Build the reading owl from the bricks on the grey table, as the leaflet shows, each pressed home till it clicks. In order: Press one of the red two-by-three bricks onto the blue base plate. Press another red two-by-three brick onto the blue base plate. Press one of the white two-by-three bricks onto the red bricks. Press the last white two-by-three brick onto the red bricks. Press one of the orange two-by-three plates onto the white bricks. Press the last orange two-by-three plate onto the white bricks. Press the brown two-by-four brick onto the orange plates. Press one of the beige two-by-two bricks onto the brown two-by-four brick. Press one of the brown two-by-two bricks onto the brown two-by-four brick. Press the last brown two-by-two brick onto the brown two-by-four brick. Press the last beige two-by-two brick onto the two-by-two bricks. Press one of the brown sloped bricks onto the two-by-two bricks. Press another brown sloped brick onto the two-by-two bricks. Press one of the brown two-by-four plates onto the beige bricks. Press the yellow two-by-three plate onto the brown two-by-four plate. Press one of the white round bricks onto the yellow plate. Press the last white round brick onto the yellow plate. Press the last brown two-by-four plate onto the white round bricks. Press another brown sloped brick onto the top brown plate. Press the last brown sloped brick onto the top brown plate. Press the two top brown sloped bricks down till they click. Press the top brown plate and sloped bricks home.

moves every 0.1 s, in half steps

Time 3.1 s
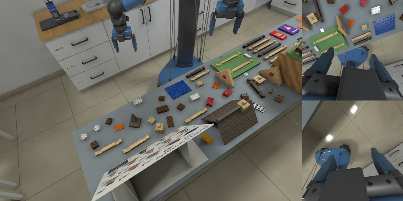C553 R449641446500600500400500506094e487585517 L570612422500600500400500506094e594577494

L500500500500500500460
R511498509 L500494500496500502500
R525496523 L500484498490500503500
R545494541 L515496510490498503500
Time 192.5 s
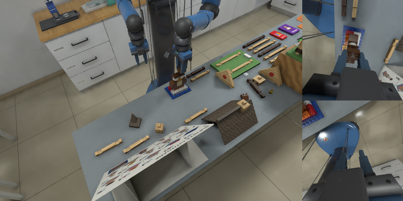C553 R470652430500600500403500475034e447589506 L523650406500600500544500410030e565610472

L500500500
hold
hold
hold
L500500498
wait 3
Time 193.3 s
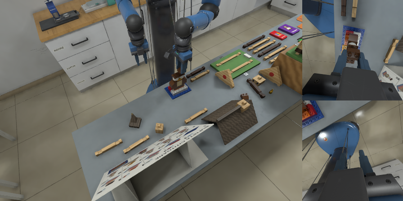C553 R470652429500600500403500475034e447589506 L523650406500600500544500410030e565610472

L500506502500500498500
L499514504
L497512503
L500508502
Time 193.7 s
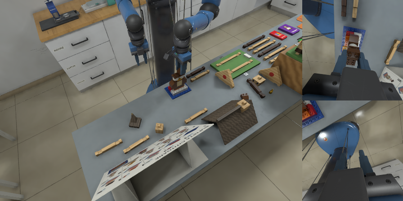C553 R470652429500600500403500475034e447589506 L522652407500600500544500410030e565610472

L500508500
L500510500
L500514500
L500522500
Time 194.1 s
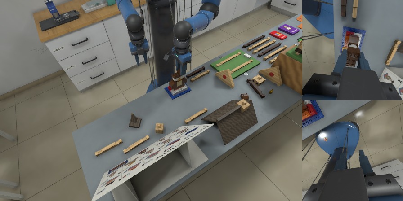C553 R471652430500600500403500475034e447589506 L522653407500600500544500410030e565610472

L500524500
L500528500
L500530500
L500526500
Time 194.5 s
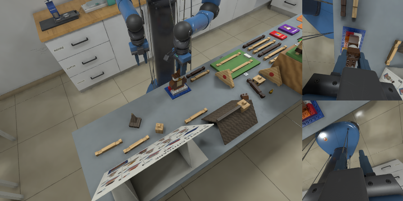C553 R471652430500600500403500475034e447589506 L522654407500600499544499410031e565610472

L500512500
L500502500
L500498500
hold
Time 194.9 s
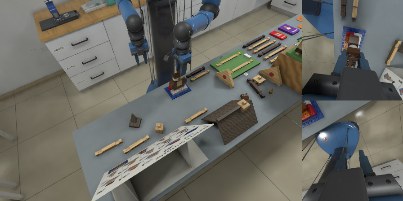C553 R470652429500600500403500475034e447589506 L522654407500600500544500410030e565610472

hold
hold
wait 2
L500498500
hold
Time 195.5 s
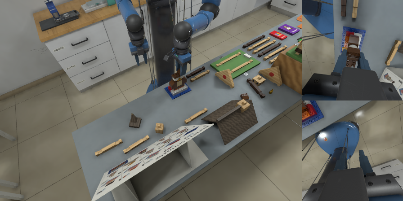C553 R470652429500600500403500475034e447589506 L522653407501600500544500410030e565610472

hold
L502498500500500500510
L502498500500500500509
hold
hold
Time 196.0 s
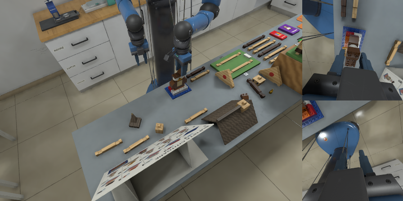C553 R470652430500600500403500475034e447589506 L523653407501600500544500410040e565610472

L500498500
L500480500
L502460498500502500500
L522452492495508503500
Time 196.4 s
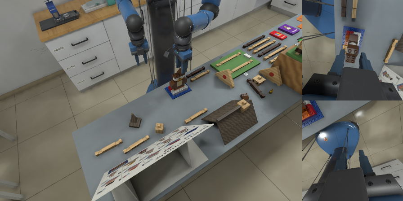C553 R470652430500600500403500475034e447589506 L523649407500600500544500410039e565610472

L542458485491516504504
L559486484498526502500
L565512483505532497500
L561520482505534495500
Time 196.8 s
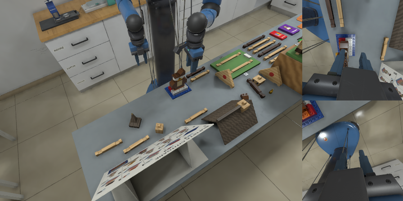C553 R471652430500600500403500475034e448589506 L536646403499600499524499403042e567610473

L555520483503536497500
L552520487502536498500
L550520488500536498500
L548518486500536500500
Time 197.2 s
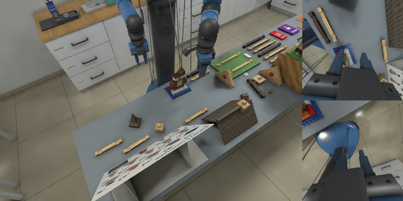C553 R470652429500600500403500475034e447589506 L548650399500600500496500400043e568610474

L548518486500536500500
L546516487498536500500
L544516487500536500500
L542516486500536498500
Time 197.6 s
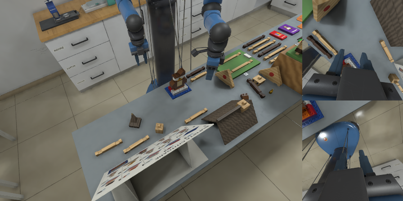C553 R471652430500600500403500475034e447589506 L558654396500600500469500405043e568610474

L542516486498536498500
L541516488500534500500
L541514488500534500500
L544516487500536500500
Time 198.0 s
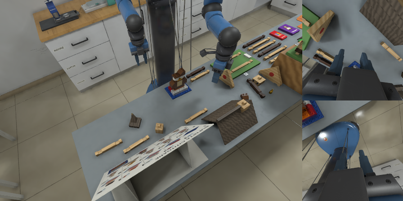C553 R470652430500600500403500475034e447589506 L567657394500600500444500417043e568610473

L544516487500536500500
L542514486500536500500
L544514487500536500500
L543516489500536500500
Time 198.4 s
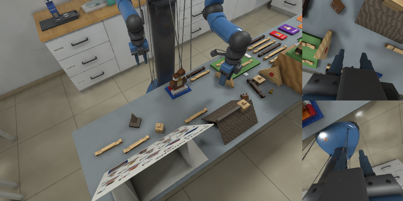C553 R470652429500600500403500475034e447589506 L577661391499600501424500435043e569610470

L546518487498536498500
L548518486498536498500
L548518486500536500500
L550518484500536500500
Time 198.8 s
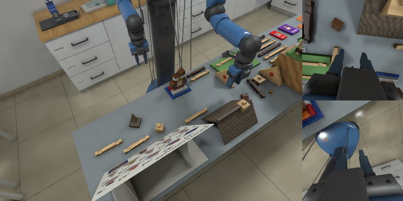C553 R470652430500600500403500475034e447589506 L586665388500600500410500456043e571610466

L555520483500534500500
L561524482500534500500
L563524483500534498500
L557530484500528498500
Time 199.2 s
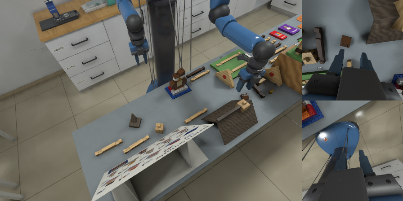C553 R470652429500600500403500475034e447589506 L599670384500600500402500481043e574609460

L548536486498518500500
L528534492498510500500
L509530498
L500516500
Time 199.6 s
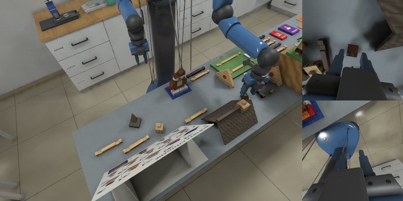C553 R471652429500600500403500475034e447589506 L606678382500600500400500490043e577607456

hold
hold
hold
L500510500
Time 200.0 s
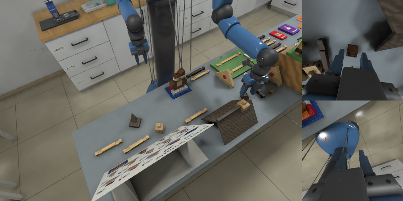C553 R470652430500600500403500475034e447589506 L606678382500600500400500490043e577607456

L500522502
L500526502
L500524500
L500518500
